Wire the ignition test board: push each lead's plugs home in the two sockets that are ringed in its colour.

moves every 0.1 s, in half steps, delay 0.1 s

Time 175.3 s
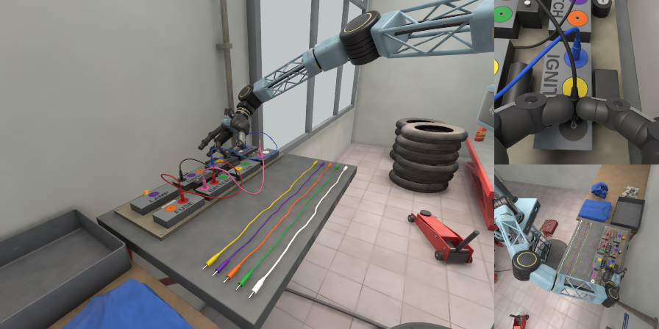C523 R471580471457568440419500558002t500485658i530595676m500510661r470595676e589488453

R512496519504500498500
R513498517504500498500
R511500513t500512493m500479486
R508502509502500497500
R506502506
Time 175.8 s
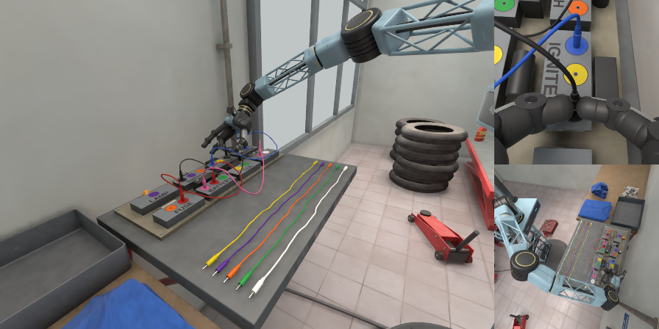C523 R474579475458570442419499558002t500485658i530595676m500510661r470595676e590486453

R502502501
hold
hold
hold
R500504500t500518488i500501499m500472479r500501499
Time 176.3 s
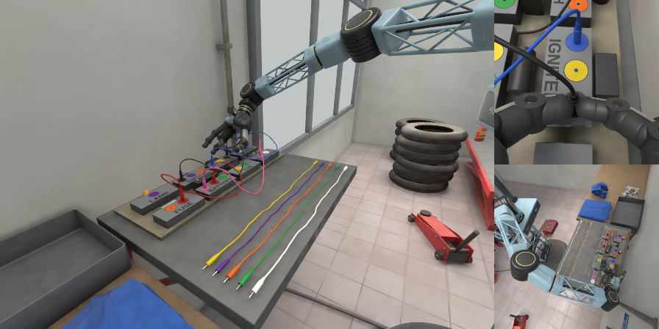C523 R474579475459571442419500558002t500484659i530595676m500509661r470595676e589486453

Rt500522485m500467473
R500508500t500522484m500466472
R500512500t500523484i500500501r500499500
R499518497i500499501
R499522497
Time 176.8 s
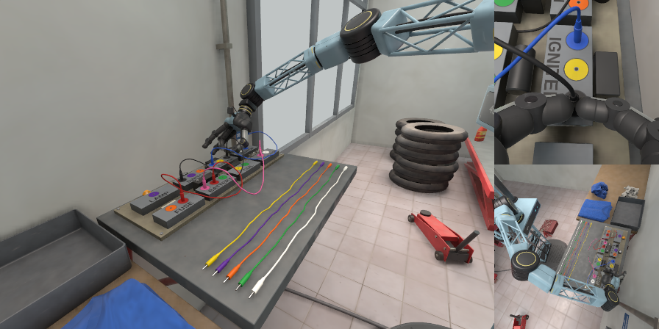C523 R474581475459570442419500558002t500485659i530596676m500510661r470595676e589486453

R499524497
R499526497
Rt500524482m500468474
R500512496
hold
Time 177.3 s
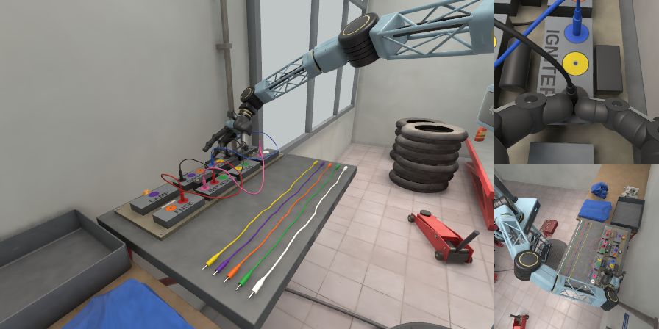C523 R474584476459570442419500559001t500484660i530595676m500508659r470594676e588489453

Rm500468476
Rt500519487m500475484
R500506496t500507496m500490495
R500504496t500499500m500499500
Rm500501500
Rt500499500
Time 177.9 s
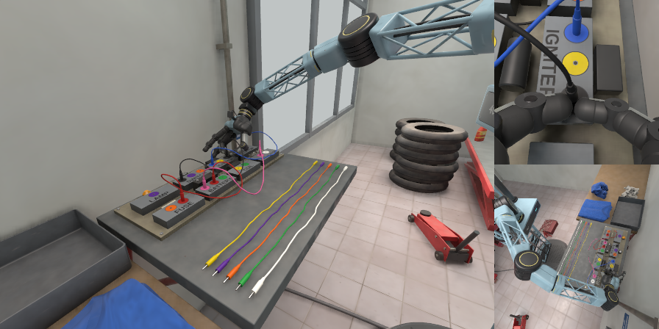C523 R474584476459571442419500559001t500484660i530595676m500508659r470594676e588489453

R500502496t500498500m500501500
R500498496t500496500i500502499m500503500r500502499
R498480492t500492499i500511494m500508500r500511495
R496462491i500519490m500510501r500517491
R494460490t500498499i500520488m500507501r500521488e512474502
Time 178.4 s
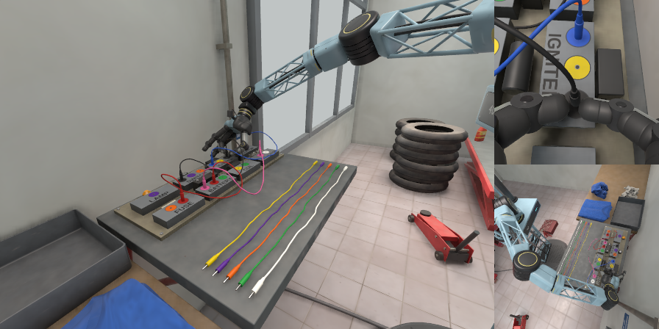C523 R474582475459571442419500558011t500479659i530600674m500514659r470600674e589488453

R494476490t500501499i500516489m500502501r500519487
R497490494t500503499i500511491r500513490
R498496496i500511490r500509493
hold
Ri500505496
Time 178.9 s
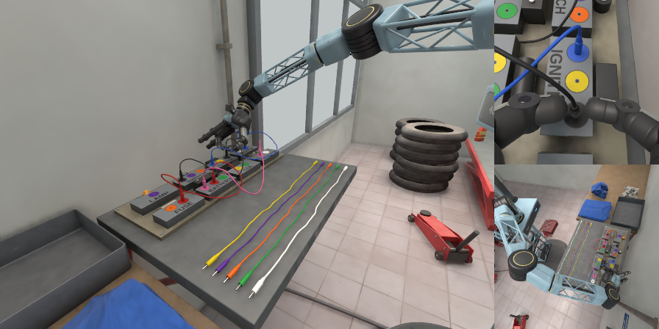C523 R473577473459571443419500558015t500480658i530620661m500518660r470623658e590484453

Rt500501500i500505496m500498500
Rt500504500m500495500
Rm500495500
Rt500504500m500495500
Rt500504500m500495500
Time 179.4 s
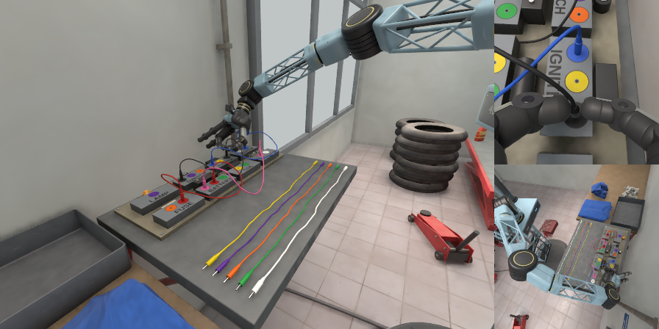C523 R473577473459571442419500558007t500483658i530623658m500514660r470624657e590484453

Rt500504500m500495500
Rt500501500m500495500
Rt500507496i500499500m500487492r500498501
Rt500515490i500496503m500475482r500495504
Rt500522485i500493506m500467472r500492506
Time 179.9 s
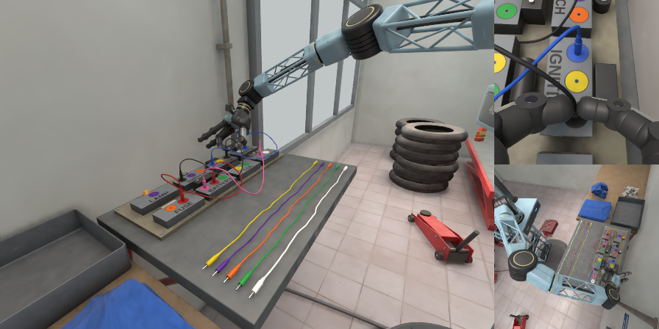C523 R473577473459571442419500558002t500485658i530621660m500510661r470623659e590484453

Rt500519488i500492506m500470477r500492506
Rt500516490i500491506m500474482r500492506
Rt500512493i500491506m500478486r500492505
Rt500511494i500492505m500481488r500492505
Rt500513492i500493504m500478485r500492505
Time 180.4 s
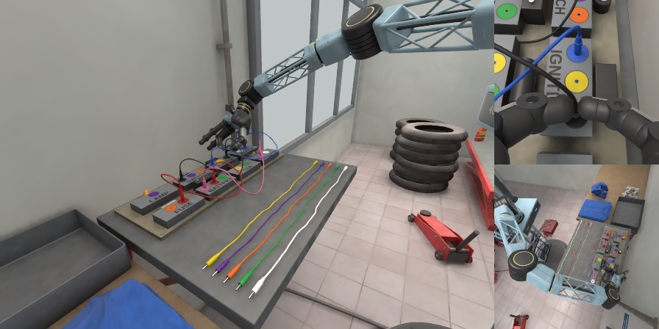C523 R473577473459571442419500558002t500486658i530607670m500511662r470611667e590484453

R500502500t500515491i500496502m500475483r500492505
R500506500t500517489i500497502m500472480r500492505
R501510498t500519487i500497501m500469476r500492504
R501514498t500521486m500467474r500491504
R499520497t500521485i500499500m500465472
